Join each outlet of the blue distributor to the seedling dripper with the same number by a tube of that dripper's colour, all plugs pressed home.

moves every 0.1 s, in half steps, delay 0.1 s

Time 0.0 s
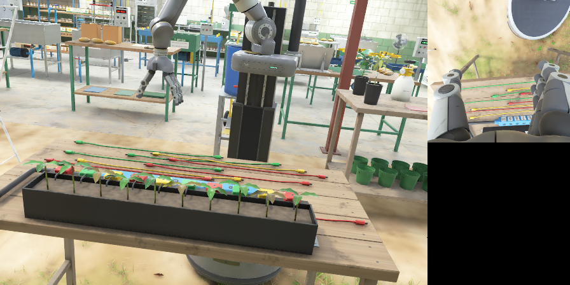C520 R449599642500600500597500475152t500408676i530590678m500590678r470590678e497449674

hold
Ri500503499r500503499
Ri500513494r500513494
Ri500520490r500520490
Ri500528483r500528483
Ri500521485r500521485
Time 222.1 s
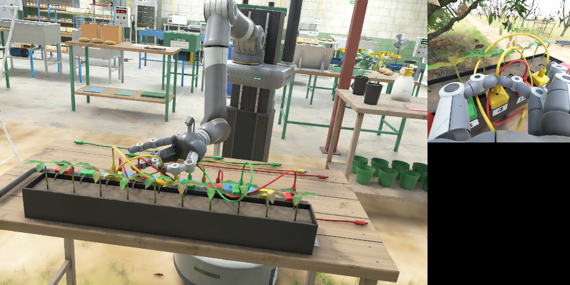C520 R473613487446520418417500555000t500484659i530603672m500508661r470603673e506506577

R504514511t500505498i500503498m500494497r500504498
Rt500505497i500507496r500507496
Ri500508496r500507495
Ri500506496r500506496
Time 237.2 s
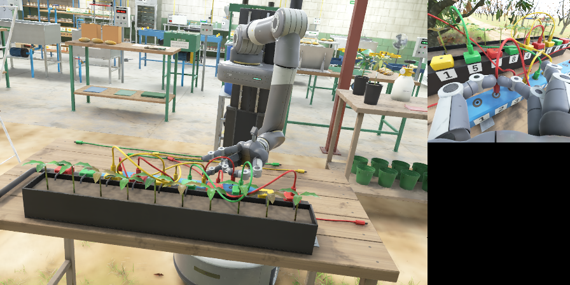C520 R525625513445521419417500556000t500483658i530594676m500507661r470595676e565512571

R497510495
R495510495
R496510497
R498510498t500506497m500491495
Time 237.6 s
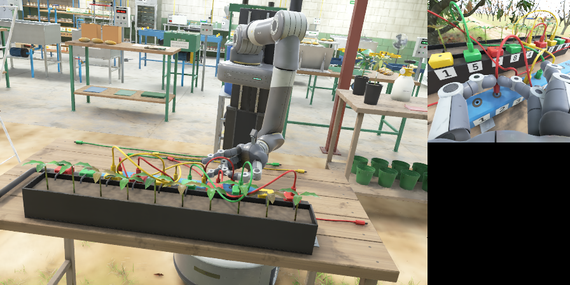C520 R525627512446521419417500556000t500483658i530594676m500507661r470595676e564514571

R500510500t500507496m500490494
R501512504t500508496m500489493
R503512509t500509495m500487492
R502512511m500486492
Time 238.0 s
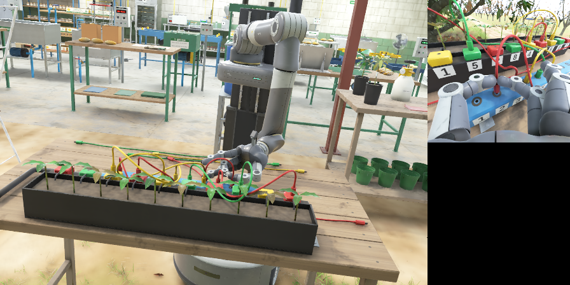C520 R525628512445521419417499556000t500483658i530594676m500507661r470596676e565515570

R503510509t500510495m500485491
R503510507
hold
hold
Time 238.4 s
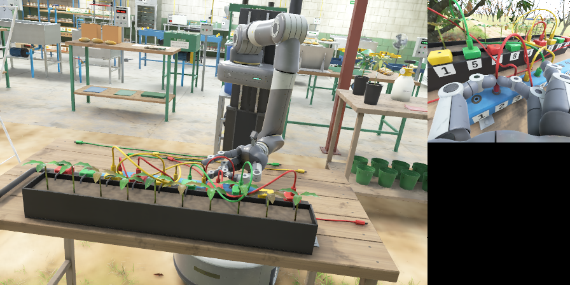C520 R525629513446520419417500556000t500483659i530594676m500506661r470596676e565516570

R503520509
R504530511
R506536513
R508538514502500498500
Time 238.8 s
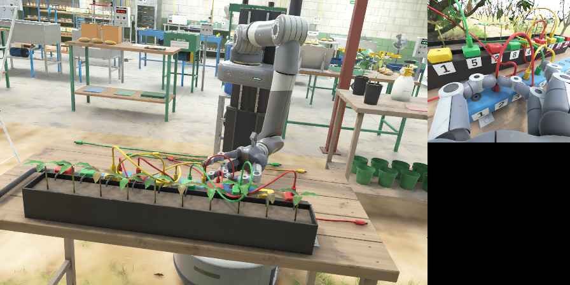C520 R525630513446519418417500556000t500483659i530594676m500506661r470596676e566518570

R508542514
R506546513
R504546511
R505544509
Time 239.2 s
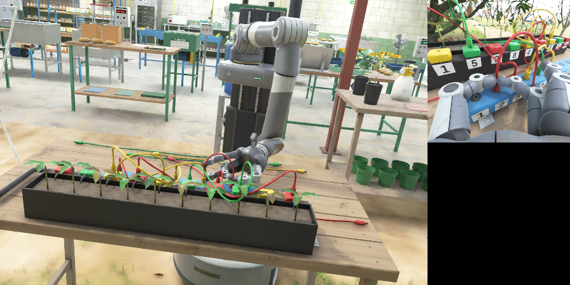C520 R525630513445518418417500556000t500483659i530594676m500506661r470596676e566519570

R503530507
R503518505
R502510502
R502504500
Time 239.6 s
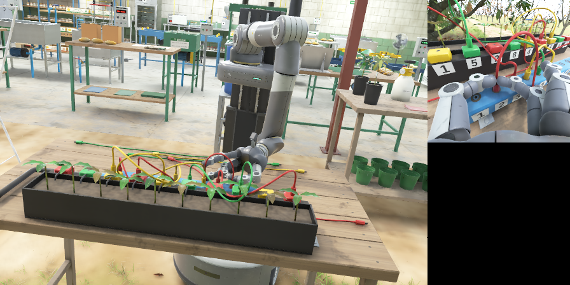C520 R525630513445520419417500556000t500483659i530594676m500506660r470596676e566517570

R502502500
hold
hold
Rt500509494i500503499m500488492r500502499
Rt500502496i500514493m500499496r500513493
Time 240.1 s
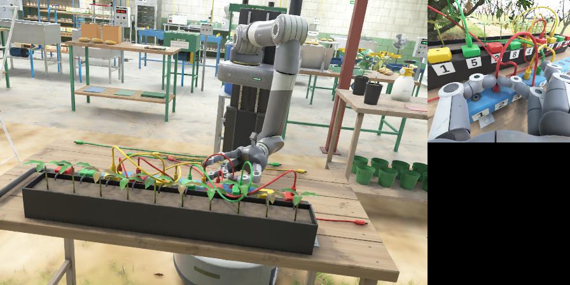C520 R525630513445521419417500556000t500483659i530594676m500506660r470596676e566516570

Rt500495498i500523486m500512499r500524485
R502502500t500492499i500522486m500516500
Rt500492500i500516489m500516501r500515489
Ri500510492m500509501r500509493
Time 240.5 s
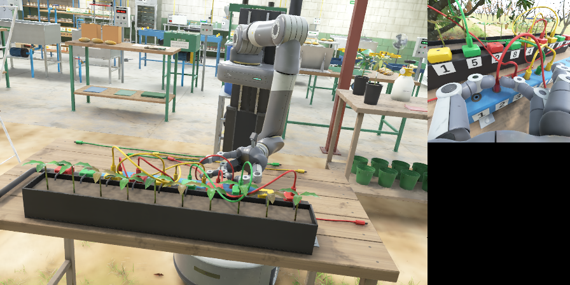C520 R525630513446521419417500556016t500478658i530617663m500518660r470618663e566517570

Rt500498500m500503500
hold
Rm500499500
hold
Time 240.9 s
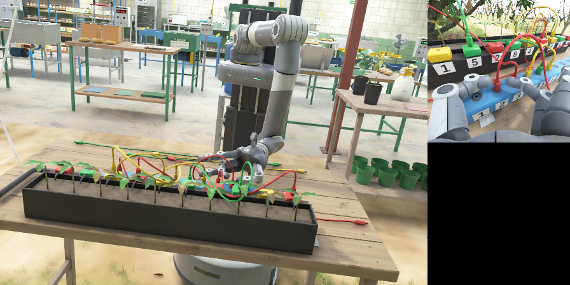C520 R525630513446521419417500556025t500475658i530624657m500523660r470625657e566517570

R506496511e496498499
R517486529e511488506
R524474549502500498500e520470512
R522460561506498499500
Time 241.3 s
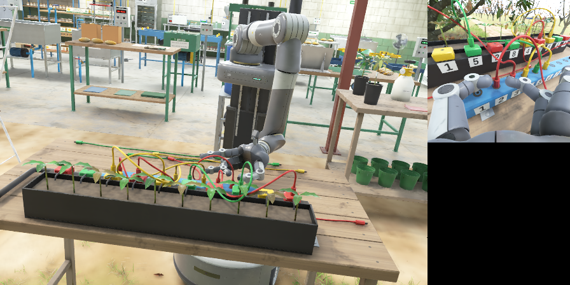C520 R528627519446522419417500555024t500475658i530624657m500523660r470625657e568513572

R512454561515496496500
R500458557526492492500
R492464549532490491500
R483474542534490492500
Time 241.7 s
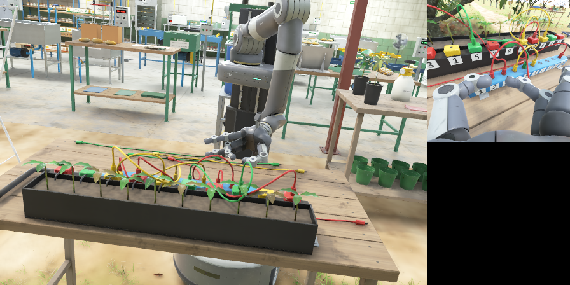C520 R530618532452538421414495550024t500475658i530625657m500523660r470625657e563494577

R476482534536490492500
R470486531536490492500
R464490532536490494500
R460492532538490494500
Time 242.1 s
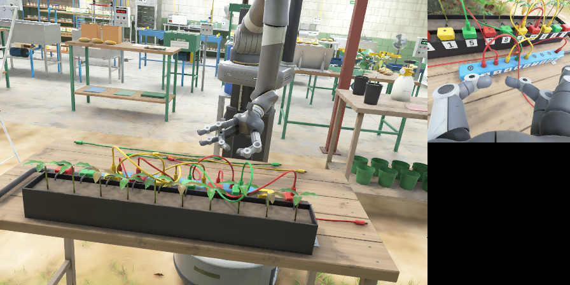C520 R524616539460560431410487541024t500475658i530625657m500523660r470625657e549476585

R458492531538488494500
R456492533536488494500
R453492535535488496500
R453492535537486498500
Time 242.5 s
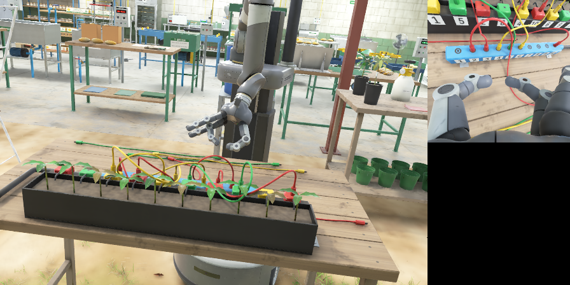C520 R514614547468577446406481528024t500475658i530625657m500523660r470625657e538463596

R453492535535486498500
R453492535535484498500
R451492536533482498500
R451492536531480499500
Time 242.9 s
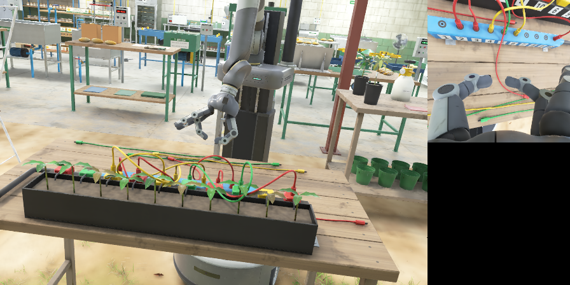C520 R504613555474589463403477511024t500475658i530625657m500523660r470625657e534456604

R451494536530478501500
R451492536530476501500
R451492536528474501500
R451494536524474502500
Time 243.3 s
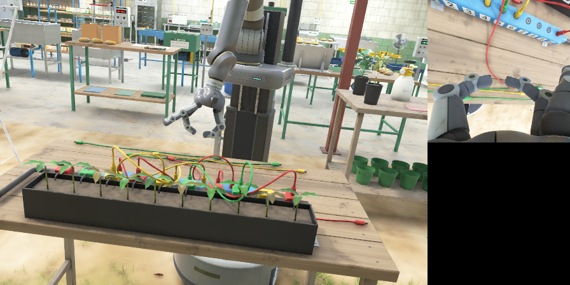C520 R494611563479596479404476487024t500475658i530625657m500523660r470625657e531454607

R453498535522472502500
R458500529522470502500
R463504526520470503500
R467508525518470503500
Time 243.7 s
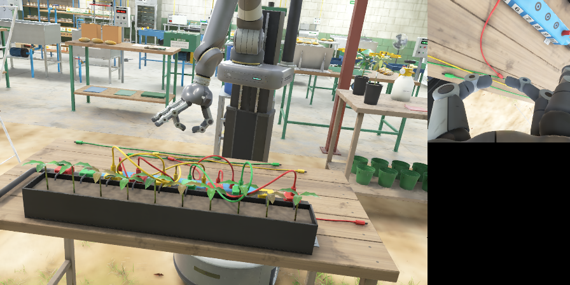C520 R484611571481598490410479462024t500475658i530625657m500523660r470625657e526454608

R472512522518468503500
R474516520518468503500
R477520516516468503500
R481524515514466502500
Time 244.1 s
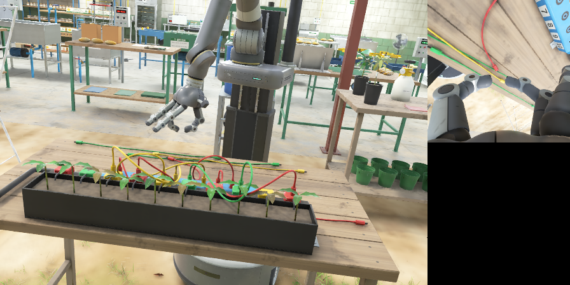C520 R478615575481598498423484439024t500475658i530625657m500523660r470625657e522457605

R484528513514466502500
R484532509513468504500
R486546508513468506500
R490564509511470506500
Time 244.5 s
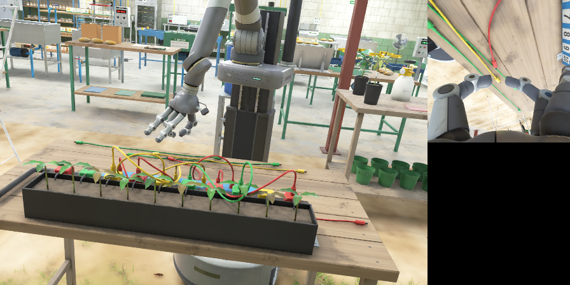C520 R475623578478598503442489420024t500475658i530625657m500523660r470625657e520464598

R495568505508480503500
R497558504504492503500
R500540502
R500518500
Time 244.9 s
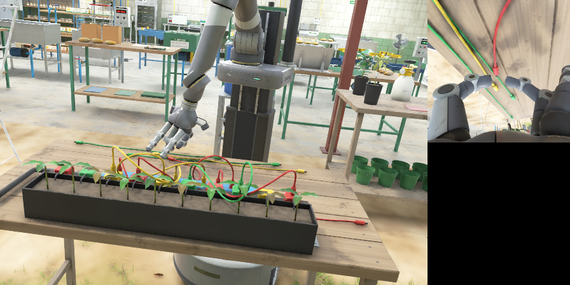C520 R474635579476597505450492414024t500475658i530625657m500523660r470625657e520474588

hold
R500500500
hold
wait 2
R502518502500492500500
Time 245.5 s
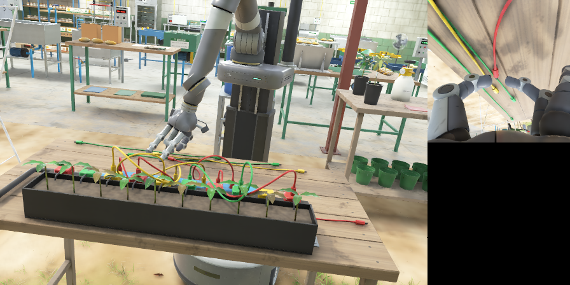C520 R474636578476597504450491414024t500475658i530625657m500523660r470625657e520475588

R502538502500484500500
R500540500500486500500
R500532500500490500500
R500526502
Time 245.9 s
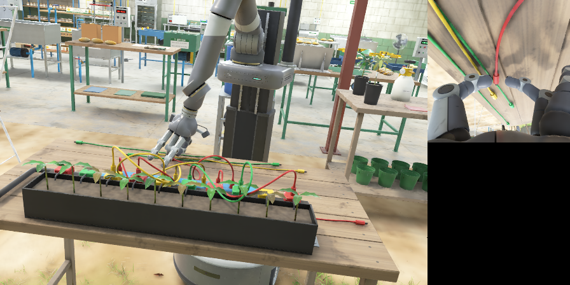C520 R474643579476597502457492410024t500475658i530625657m500523660r470625657e519482583

R500524500
R500516498
R501512496498500500500
R499510496t500499503
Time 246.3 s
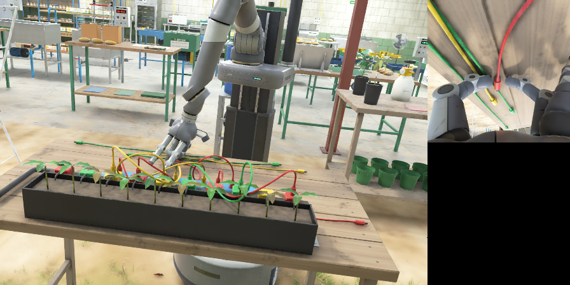C520 R474646579476597503459492409023t500476655i530625657m500523660r470625657e518484582

hold
Rt500498504
Rt500498505
R499508496
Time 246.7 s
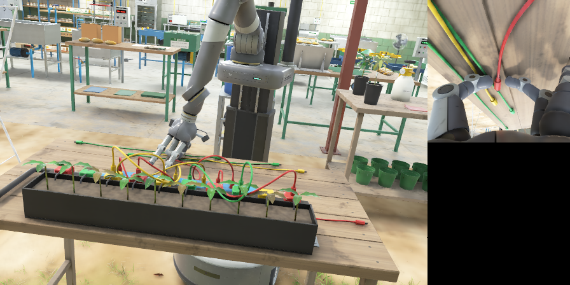C520 R474646579476597503459492409023t500476655i530625657m500523660r470625657e518484583

R499504496t500498505
R499498496t500498505
R498500498490500496500
R498502500486498489500t500498503
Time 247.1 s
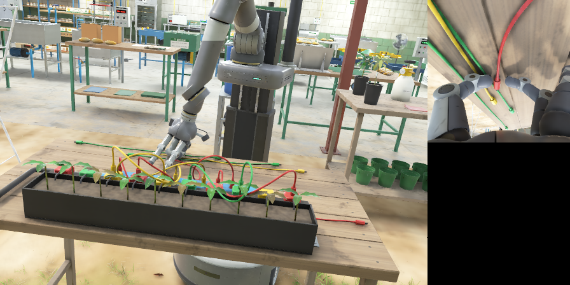C520 R474645579477597502459492409024t500475659i530625657m500523660r470625657e515482584

R498502500482498487500
R498504500484498489500
R498508498489498494500
R498514498t500498501
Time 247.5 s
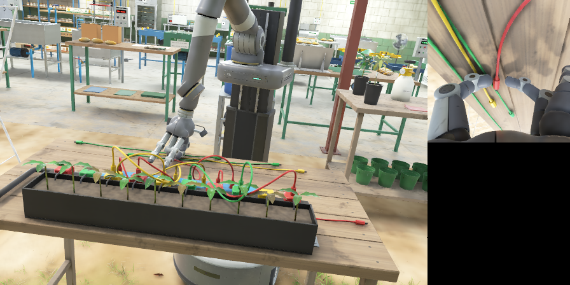C520 R474644579485598491459486410024t500475659i530625657m500523660r470625657e502479592

R499516496
R499516496t500498502
hold
hold
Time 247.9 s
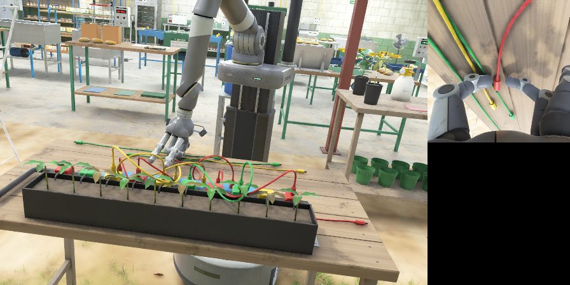C520 R474645579486599491460486410023t500476657i530625657m500523660r470625657e501480592

hold
Rt500502502m500495500
Rt500503501
Rt500498501m500495500
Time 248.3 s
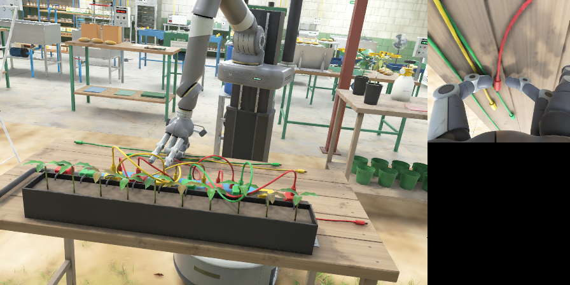C520 R474645579486599491460486410020t500477656i530625657m500520660r470625657e501480592

Rt500497502m500495500
Rm500495500
Rm500495500
Rm500495500
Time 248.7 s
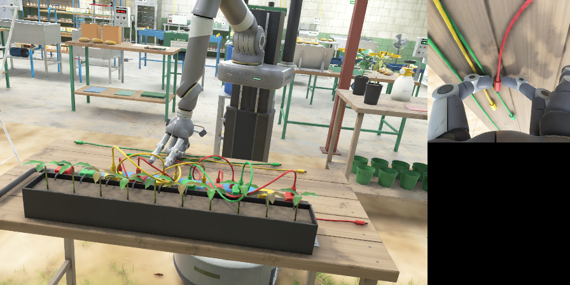C520 R474646579486599491460486410015t500476655i530625657m500514660r470625657e501480592

Rm500495500
Rm500495500
Rm500495500
Rt500501502m500499499
